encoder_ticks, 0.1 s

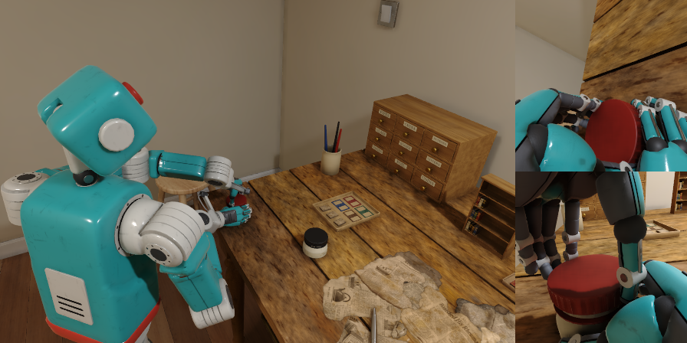R joints 13 12 -32 111 -48 -69 127, 409 -112 781, 85 22 -48, 32 -94 13, 52, tips 11 0 82, 14 62 83, 3 63 83, -8 62 80, -18 59 71. L joints 89 -10 -93 68 45 -80 83, 407 -114 812, 0 0 -100, -100 0 0, 52, tips 10 -3 82, 14 -66 83, 2 -63 83, -8 -61 81, -18 -61 71. Torso joints 253. Camera -308 -426 1403, 80 28 -54, 32 -95 -1
2197,2186,1684,3306,1498,1264,3498,52,11,0,82,14,62,83,3,63,83,-8,62,80,-18,59,71,3063,1936,994,2824,2563,1140,2995,52,10,-3,82,14,-66,83,2,-63,83,-8,-61,81,-18,-61,71,253

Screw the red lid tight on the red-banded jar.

2198,2185,1683,3303,1497,1265,3498,38,9,24,80,14,50,84,3,57,83,-8,59,81,-19,59,71,3059,2018,1005,2895,2602,1275,2782,37,12,-26,79,14,-56,85,3,-55,82,-8,-60,81,-18,-60,71,253
